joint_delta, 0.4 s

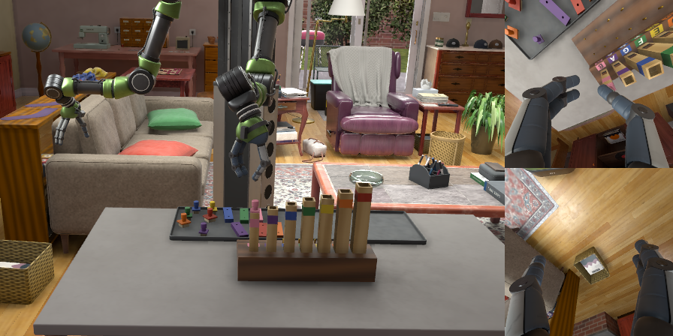R joints 55 12 79 -35 -112 -63, 274 -599 115, 0 0 -100, 100 0 0, 126, tips 0 -75 146, 12 74 147, -12 74 147. L joints 21 30 78 -32 -89 -121, 613 475 265, 0 -6 -100, 10 99 -5, 26, tips 0 22 145, 12 -22 147, -12 -21 146. Torso joints 786. Base. Camera 1790 1198 722, -81 -49 -31, -53 85 3

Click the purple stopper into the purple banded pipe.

R499501499500500501500 L389356610461478592501t500500500i500500500m500500500 B500500500
